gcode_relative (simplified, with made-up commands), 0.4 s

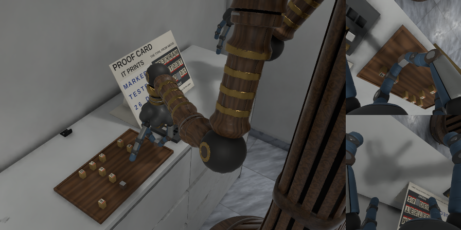R 569 -350 1122, 0 0 -100, 0 100 0, 195, tips 0 -110 179, 109 0 179, 0 109 179, -109 0 179. L 421 255 971, -1 6 -100, -98 -20 0, 17, tips 0 18 179, 137 0 164, 0 -18 179, -137 0 165. Camera -300 833 1826, 58 -53 -62, -67 -74 1

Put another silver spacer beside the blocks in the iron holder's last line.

T1 G91 G1 X-0.1 Y0.0 Z0.0
T2 G91 G1 X23.8 Y-88.4 Z0.2 A-0.3 B-0.2 C0.1 S1.9
